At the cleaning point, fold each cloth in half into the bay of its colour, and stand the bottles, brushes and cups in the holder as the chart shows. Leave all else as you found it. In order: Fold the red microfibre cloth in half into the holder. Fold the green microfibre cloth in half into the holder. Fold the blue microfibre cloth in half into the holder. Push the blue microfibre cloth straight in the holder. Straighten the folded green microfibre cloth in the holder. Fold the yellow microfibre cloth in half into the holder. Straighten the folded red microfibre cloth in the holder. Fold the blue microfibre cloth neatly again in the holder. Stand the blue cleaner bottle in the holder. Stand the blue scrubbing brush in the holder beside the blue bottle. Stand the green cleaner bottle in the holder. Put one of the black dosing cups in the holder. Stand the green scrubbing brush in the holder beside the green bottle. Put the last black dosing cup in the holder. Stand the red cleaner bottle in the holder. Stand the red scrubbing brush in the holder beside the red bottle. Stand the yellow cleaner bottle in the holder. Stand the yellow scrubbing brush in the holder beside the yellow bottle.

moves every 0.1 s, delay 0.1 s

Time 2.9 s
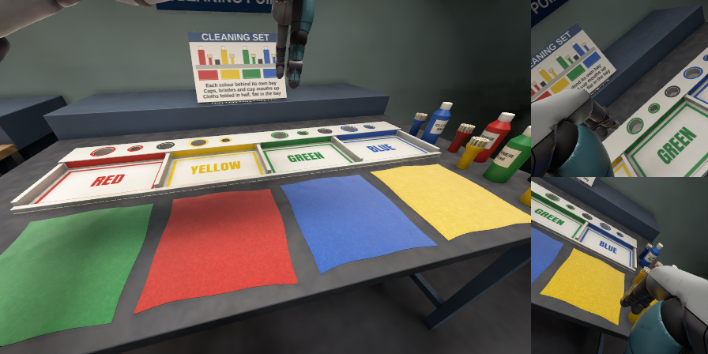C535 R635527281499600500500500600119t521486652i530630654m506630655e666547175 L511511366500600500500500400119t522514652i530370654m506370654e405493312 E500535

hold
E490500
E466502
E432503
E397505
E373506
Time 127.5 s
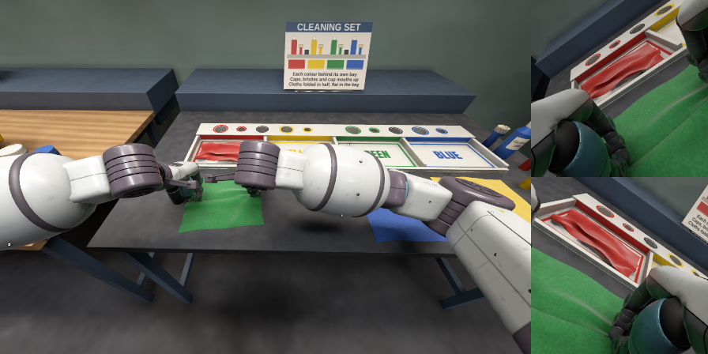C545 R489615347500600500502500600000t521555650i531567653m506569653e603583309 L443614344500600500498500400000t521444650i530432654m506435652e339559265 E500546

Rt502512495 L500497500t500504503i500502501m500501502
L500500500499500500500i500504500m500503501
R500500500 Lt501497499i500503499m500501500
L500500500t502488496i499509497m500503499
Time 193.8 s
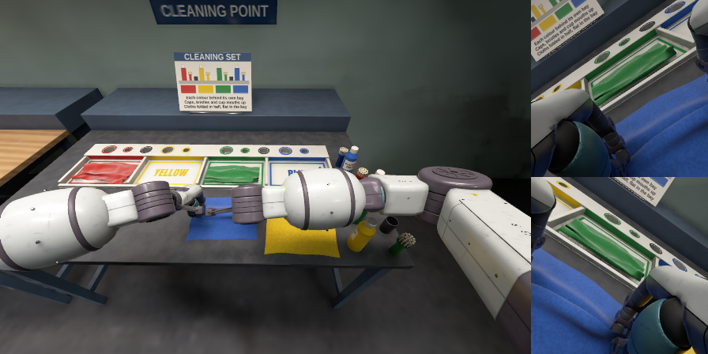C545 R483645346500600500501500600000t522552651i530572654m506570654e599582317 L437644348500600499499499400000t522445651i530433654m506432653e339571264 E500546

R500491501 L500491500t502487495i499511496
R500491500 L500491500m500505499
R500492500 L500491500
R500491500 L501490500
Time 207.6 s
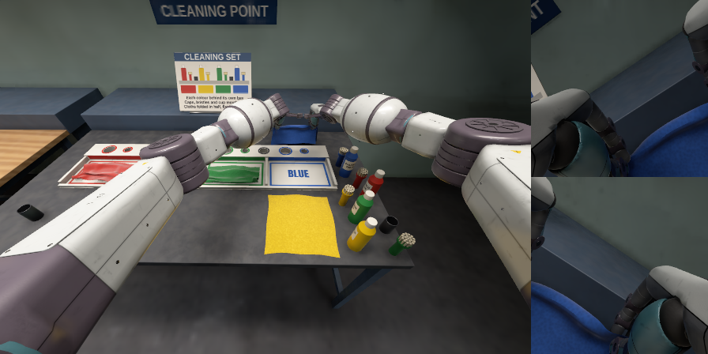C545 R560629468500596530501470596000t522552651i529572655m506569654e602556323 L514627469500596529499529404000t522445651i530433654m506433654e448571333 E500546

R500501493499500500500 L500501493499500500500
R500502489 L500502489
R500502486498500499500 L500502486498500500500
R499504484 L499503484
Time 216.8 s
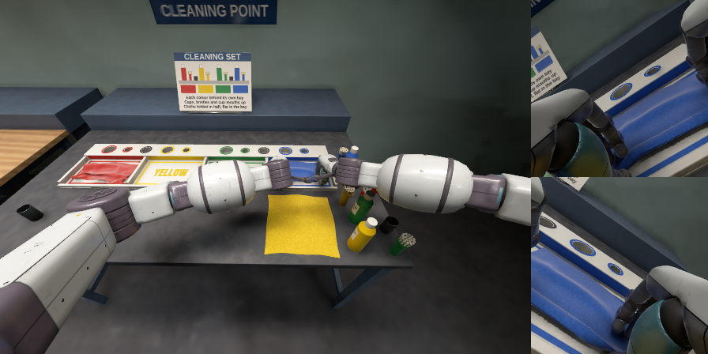C545 R559650395500598522501478598027t522533654i530580654m506580654e644563287 L513648394500598522500522402015t522459653i530423654m506423654e404595314 E500546

R501483488497500500500t500503499e506487496 L499482490497501501500t498515502e495489504
R501482491496500500500t500503499e504485499 L498483494496501501500t500499500e496488506
R501481495495500500500e504484500 L498482498495500500500t501490498e498487506
R502483497495500500500t500501500e503486500 L498484499495500500500t501488498
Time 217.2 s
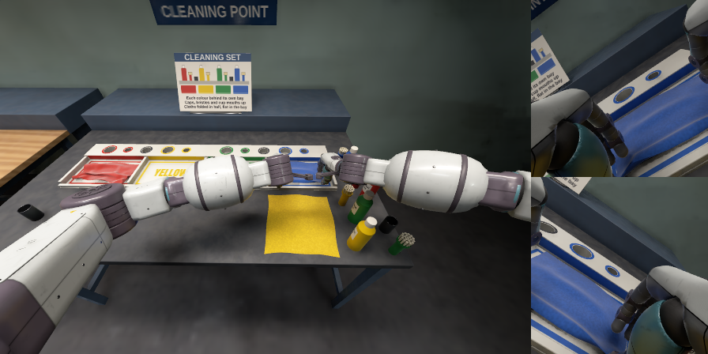C545 R560643392500598520501480598025t521535653i530580654m506580654e646559286 L513641391500598520499520402030t520473655i530423654m506423654e403592316 E500546

R501480497495500500500 L499481498495500500500
R501480495495500500500 L499482496495500500500
R500481493495500500500 L499483494495500500500
R500484492495500500500 L498485492495500500500
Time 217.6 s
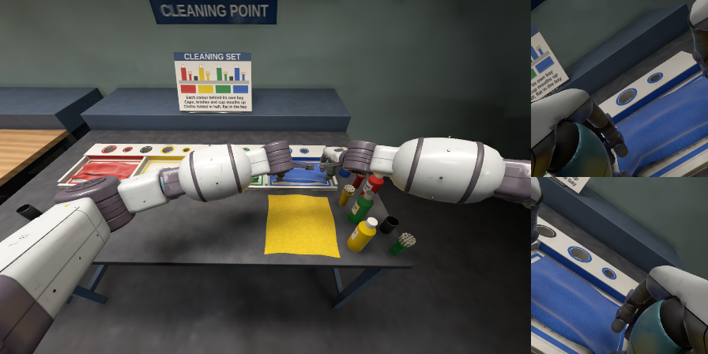C545 R560637390500599514501486599024t521535653i530580654m506580654e647554285 L512635389500599514499514401019t522462653i530423654m506423654e402588317 E500546

R500488489494500500500 L498488489495500500500
R500489486494500500500 L497489486494500500500
R499489484494500500500 L497490484494500501500e496492502
R499491484495500500500 L496491485495500501500
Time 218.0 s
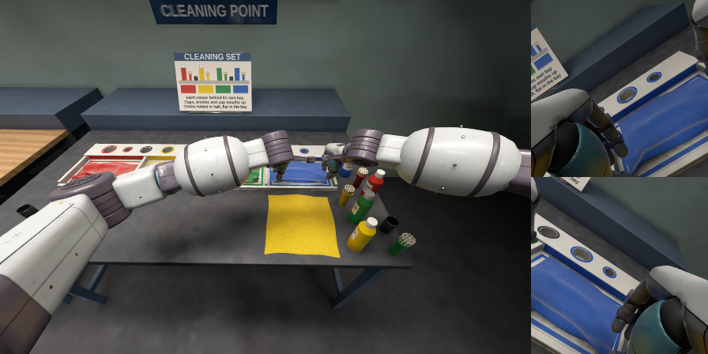C545 R560630385500600506501494600024t521536653i530580654m506580654e649550284 L511629385500600506499506400019t522462653i530423654m506423654e401586318 E500546

R498493487496500500500 L497493488496500500500
R499496491497500500500 L498496492497500500500
L499498496
hold
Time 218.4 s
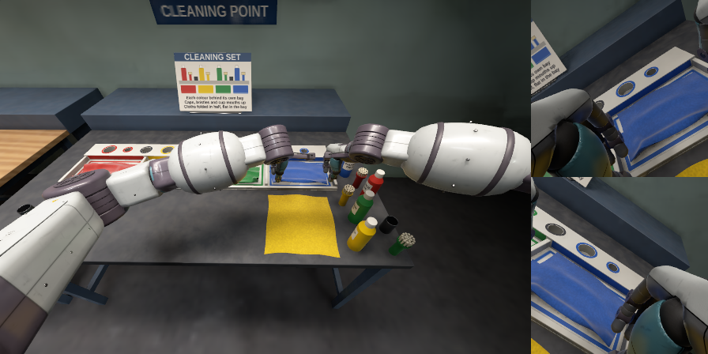C545 R560627380500600501501499600024t521536653i530580654m506580654e650549283 L510626380500600501499501400019t522462653i530423654m506423654e399584318 E500546

hold
hold
hold
Lt511495500i501488502m500496502
Lt542477493i502458500m499479506
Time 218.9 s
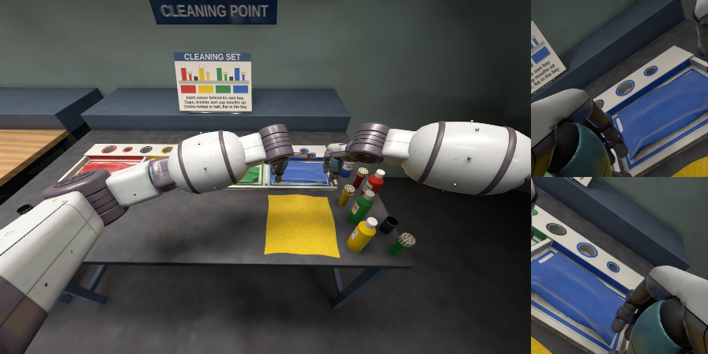C545 R560627379500600500501500600024t521536653i530580654m506580654e650548282 L510626379500600500499500400019t522462653i530423654m506423654e400584318 E500546

Lt560455476i505424485m499440504
Lt552437456i506423472m500408483
Lt517433446i506441465m501416470
Lt496452458i503471476
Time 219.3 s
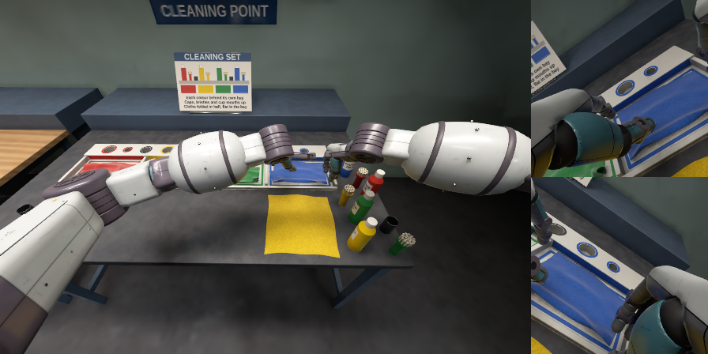C545 R560627379500600500501500600024t521536653i530580654m506580654e650548282 L510626379500600500499500400045t588411624i535343638m505348654e400584318 E500546

L500500500t494478479i501491492m501481485
Lt495494495i497508509m500496496
Lt496514511i490542530m499531518
Lt485531517i489581535m499597516
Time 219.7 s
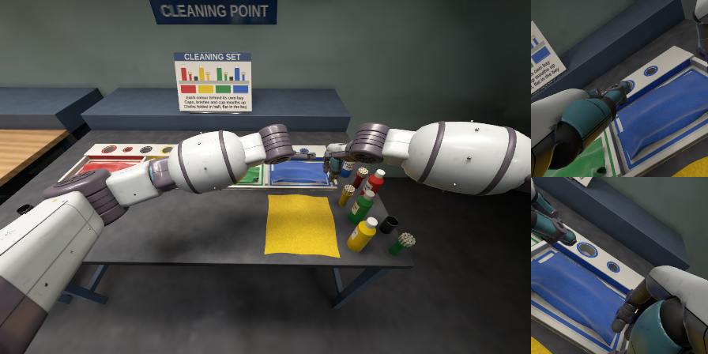C545 R560627379500600500501500600024t521536653i530580654m506580654e650548282 L510626379500600500499500400034t581377594i536330628m506316632e400584318 E500546

Lt471547513i492592523m502623472
Lt458554496i497572505m503593447
Lt467540492i499537497
Lt480525495m501507481
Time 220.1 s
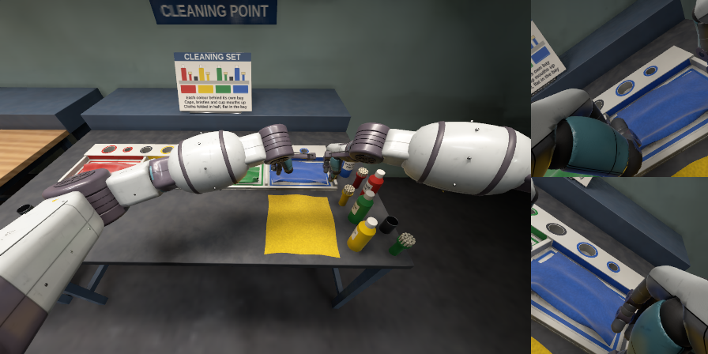C545 R560627379500600500501500600024t521536653i530580654m506580654e650548282 L510626379500600500499500400000t545429607i525428657m508443608e400584318 E500546

Lt490507495m501502492
Lt498502497i501504499m501500494
L500501504t498500498i501504499m500500495
L499503510501500501500t498500498i501504499
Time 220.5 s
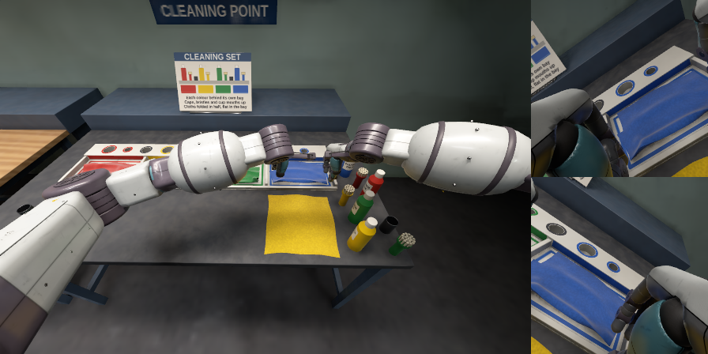C545 R560627379500600500501500600024t521536653i530580654m506580654e650548282 L510626379500600500499500400000t532445602i525436655m509446594e400584318 E500546

L498505518503500502500i500504499
L497507523505500503500t499500498i500503499
L497507526506500503500e505496504
L496508527506500503500
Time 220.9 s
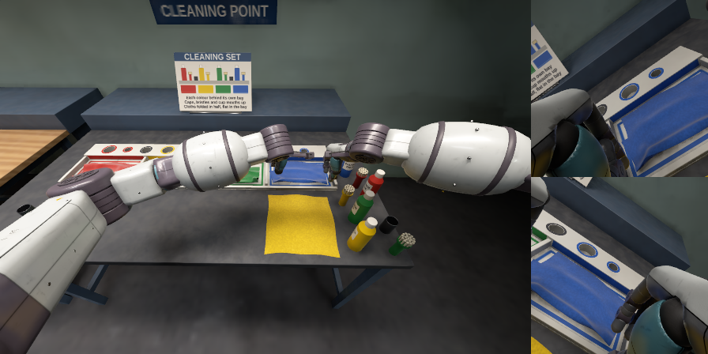C545 R560627379500600500501500600024t521536653i530580654m506580654e650548282 L509628386497600503499503400000t530445601i526439654m508446593e401584319 E500546

L497507527506500503500
L497509526505500503500
L498511525506500503500i500501500
L497514523507501504500
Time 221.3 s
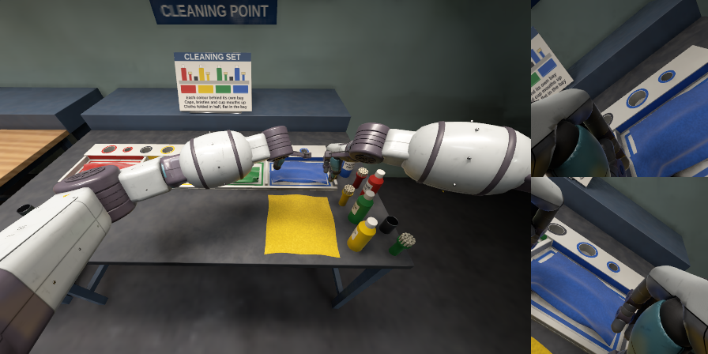C545 R560627379500600500501500600024t521536653i530580654m506580654e650548282 L507631398492599511498511401000t530445600i526440654m508446593e404583320 E500546

L498518519507501504500e506503501
L499520517508501503500e506505500
L500519513507501502500e505506499
L499517509505501502500
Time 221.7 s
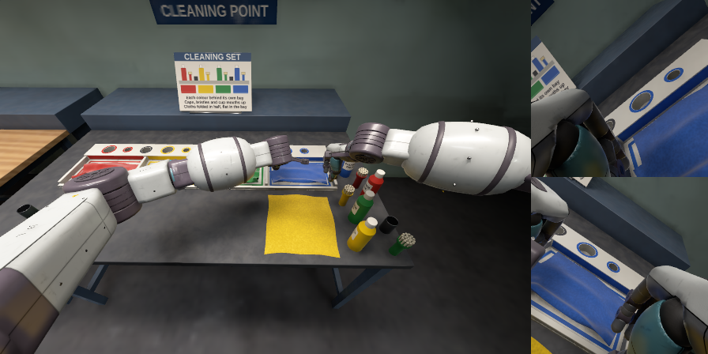C545 R560627379500600500501500600024t521536653i530580654m506580654e650548282 L507638406487597521496520402000t530446600i526440654m508446593e407585321 E500546

L499509505
L499505502502500501500
L500500500
hold
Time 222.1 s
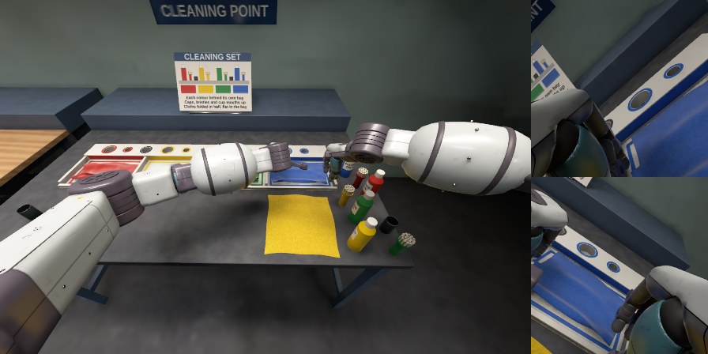C545 R560627379500600500501500600024t521536653i530580654m506580654e650548282 L506642408486596524495524403000t530446600i526440654m508446593e408587320 E500546

hold
L500502501
L499505501
L499507501
L499509501
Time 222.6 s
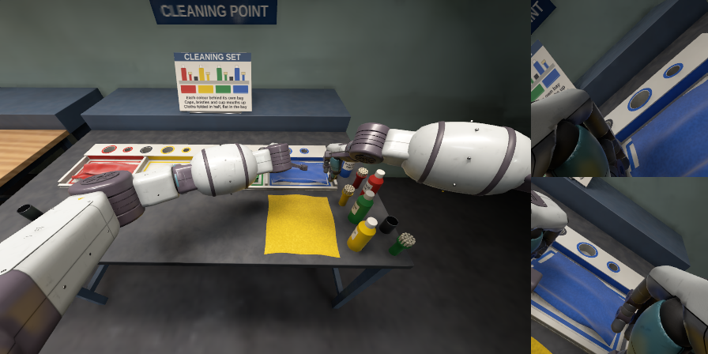C545 R560627379500600500501500600024t521536653i530580654m506580654e650548282 L506643409486596525495524403000t530446600i526440654m508446593e408587320 E500546

L499509502
L498510502
L498510502
L498510501
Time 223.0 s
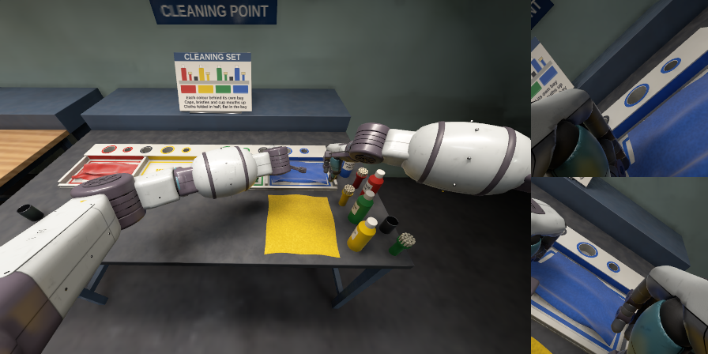C545 R560627379500600500501500600024t521536653i530580654m506580654e650548282 L506646409486596525495524403000t530446600i526440654m508446593e408589320 E500546

L499508501500500499500
L499506501
hold
L500501500
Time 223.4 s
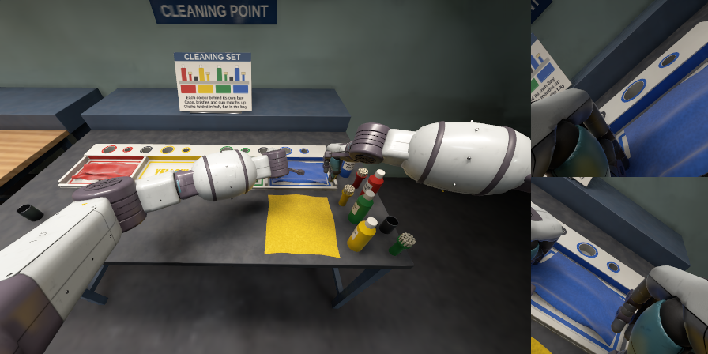C545 R560627379500600500501500600024t521536653i530580654m506580654e650548282 L505650410486596524496524403000t530446600i526440654m508446593e408591319 E500546

hold
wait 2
L500501500
hold
L500502500
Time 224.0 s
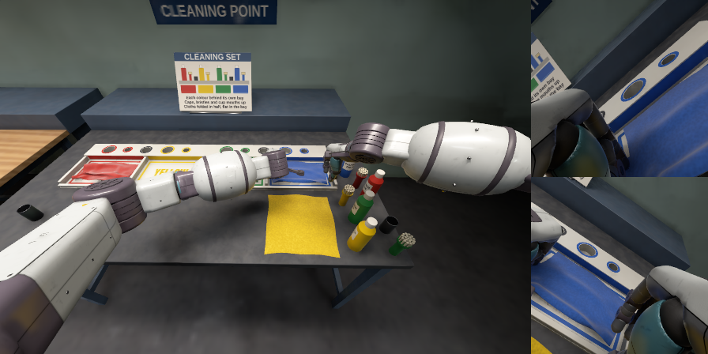C545 R560627379500600500501500600024t521536653i530580654m506580654e650548282 L505650410486596525496524403000t530446600i526440654m508446593e408591319 E500546

hold
L499502499
hold
L499502500
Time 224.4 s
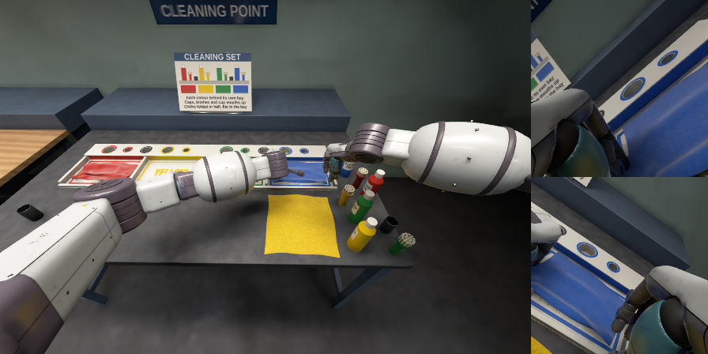C545 R560627379500600500501500600024t521536653i530580654m506580654e650548282 L505651409486596525496524403000t530446600i526440654m508446593e408591318 E500546

hold
L500502500
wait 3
L500502503500500501500
L500502506
L500502508
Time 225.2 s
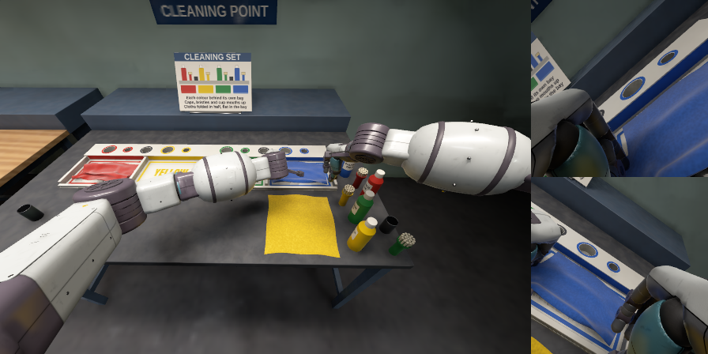C545 R560627379500600500501500600024t521536653i530580654m506580654e650548282 L505651410486596525496524403000t530446600i526440654m508446593e409591318 E500546

L500502509
L501502509i500499500
L501502508
L500502508
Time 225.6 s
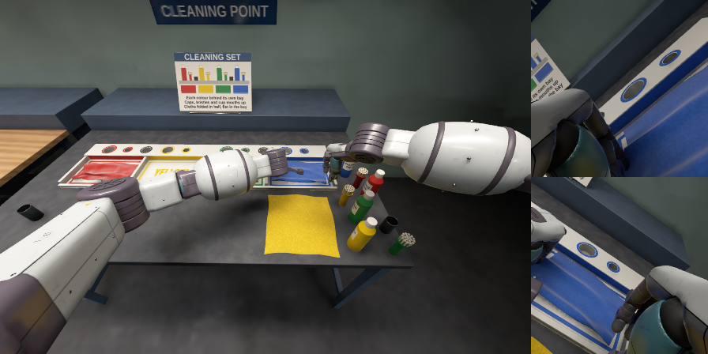C545 R560627379500600500501500600024t521536653i530580654m506580654e650548283 L505651413486596525495524403000t529446600i526441653m508446593e410591319 E500546

L500502508i500498501
L500502509
L500502509i499497501
L500502509
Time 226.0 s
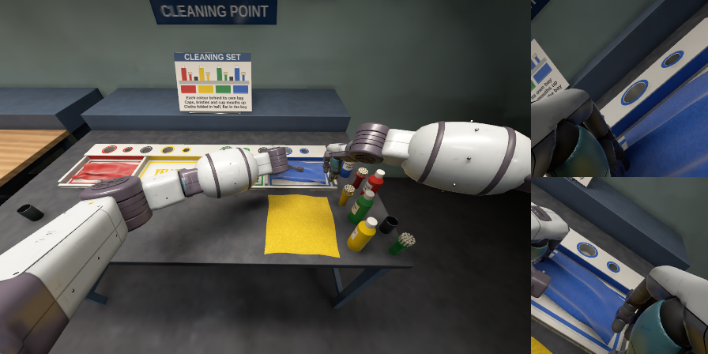C545 R560627379500600500501500600024t521536653i530580654m506580654e650548283 L505651416486596525495524403000t529446600i526441653m508446593e412591320 E500546

L501502508
L500502509
L500502509
L500502509
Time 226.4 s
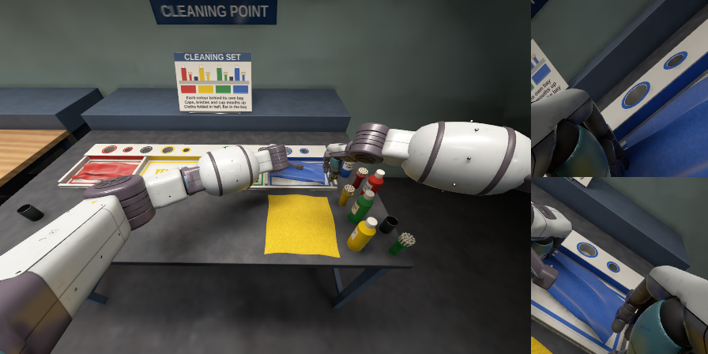C545 R560627379500600500501500600024t521536653i530580654m506580654e650548283 L505651419486596525495524403000t530446600i526440654m508446593e413590321 E500546

L501502508i500499500
hold
hold
L500503501i499497501
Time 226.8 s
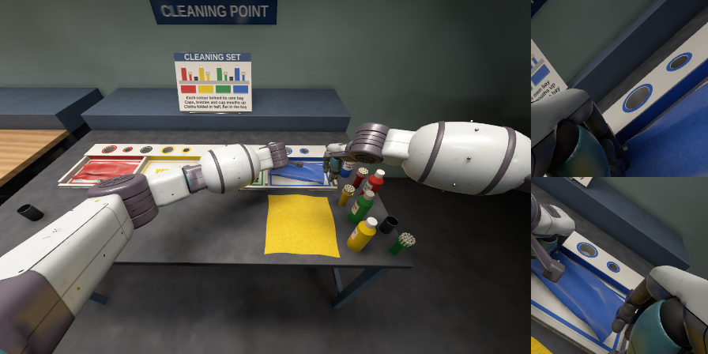C545 R560627379500600500501500600024t521536653i530580654m506580654e650548283 L506651422486596525495524403000t530445600i526441653m508446593e415590321 E500546

Li499495502
hold
Li499498501
Li500501500
